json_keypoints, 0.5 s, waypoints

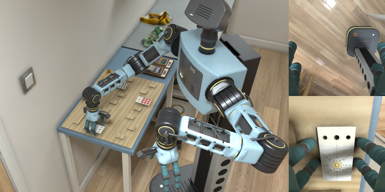R 493 -226 23, 0 0 -100, 67 74 0, 58, tips 18 -37 131, 19 37 131, -19 36 131, -19 -37 131. L 384 371 396, 0 0 -100, 0 -100 0, 112, tips 19 66 131, 19 -66 131, -19 -66 131, -19 66 131. Base. Camera 676 936 1288, -27 -69 -67, -94 35 2
{"right": {"points": [492.7, -226.4, 143.0, 467.0, -255.2, 22.9, 519.1, -197.2, 23.1], "thumb": [18.5, -37.5, 131.2], "index": [18.6, 36.7, 130.8], "middle": [-18.6, 36.1, 130.8], "ring": [-18.6, -36.6, 131.0]}, "left": {"points": [384.5, 370.8, 516.3, 384.2, 304.7, 396.4, 384.2, 436.4, 396.1], "thumb": [18.6, 66.1, 131.1], "index": [18.6, -66.1, 131.0], "middle": [-18.6, -66.1, 131.0], "ring": [-18.6, 66.1, 131.0]}, "base": [0.0, 0.0, 0.000]}

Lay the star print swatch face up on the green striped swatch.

{"right": {"points": [492.7, -226.5, 143.0, 472.3, -249.5, 22.9, 514.2, -202.9, 23.2], "thumb": [18.5, -28.1, 131.4], "index": [18.6, 28.9, 130.8], "middle": [-18.6, 28.4, 130.9], "ring": [-18.6, -28.9, 131.0]}, "left": {"points": [384.3, 370.7, 516.3, 384.1, 304.7, 396.4, 384.1, 436.4, 396.2]}, "base": [0.0, 0.2, 0.000]}
